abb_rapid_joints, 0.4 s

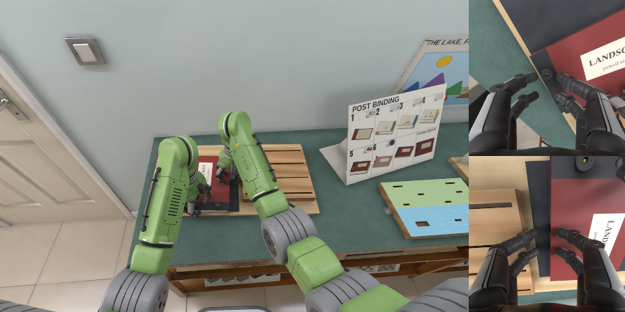R joints -21 19 36 52 133 134 63, 563 -4 51, 0 5 -100, 2 100 5, 29, tips 18 -22 147, 18 22 147, -18 22 147, -18 -22 146. L joints -11 -20 68 65 121 151 -79, 452 110 64, -3 -6 -100, 88 -48 0, 28, tips 19 22 147, 18 -22 146, -18 -21 147, -18 22 147. Torso joints 688. Base. Camera 109 -1 730, 63 -2 -77, -2 -100 0
T_ROB_R: MoveAbsJ [-20.7,18.7,36.5,51.6,132.8,134.1,63.1], vmax, fine, tool0;
T_ROB_R: g_MoveTo 28.6;
T_ROB_R: Set_thumb [18.2,-22.2,146.7];
T_ROB_R: Set_index [18.4,22.4,146.8];
T_ROB_R: Set_middle [-18.4,21.8,146.7];
T_ROB_R: Set_ring [-18.4,-22.0,146.4];
T_ROB_L: MoveAbsJ [-11.0,-20.2,67.7,65.5,121.3,151.0,-78.6], vmax, fine, tool0;
T_ROB_L: g_MoveTo 28.0;
T_ROB_L: Set_thumb [18.8,22.4,146.5];
T_ROB_L: Set_index [18.4,-21.6,146.5];
T_ROB_L: Set_middle [-18.4,-21.2,146.6];
T_ROB_L: Set_ring [-18.4,21.6,146.8];
Set_torso [688.4];
Set_base [0.0,0.0,0.0];

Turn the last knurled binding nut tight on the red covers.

T_ROB_R: MoveAbsJ [-20.8,17.6,39.6,48.4,133.5,132.6,64.0], vmax, fine, tool0;
T_ROB_R: g_MoveTo 27.9;
T_ROB_R: Set_thumb [17.9,-21.4,146.3];
T_ROB_R: Set_index [18.4,22.1,147.2];
T_ROB_R: Set_middle [-18.4,24.0,147.6];
T_ROB_R: Set_ring [-18.4,-21.3,146.5];
T_ROB_L: MoveAbsJ [-10.9,-15.7,59.3,72.5,120.9,150.7,-25.2], vmax, fine, tool0;
T_ROB_L: g_MoveTo 27.9;
T_ROB_L: Set_thumb [18.8,23.1,146.5];
T_ROB_L: Set_index [18.4,-22.1,146.4];
T_ROB_L: Set_middle [-18.4,-21.8,146.6];
T_ROB_L: Set_ring [-18.4,22.0,146.9];
Set_torso [686.1];
Set_base [0.1,0.1,0.0];
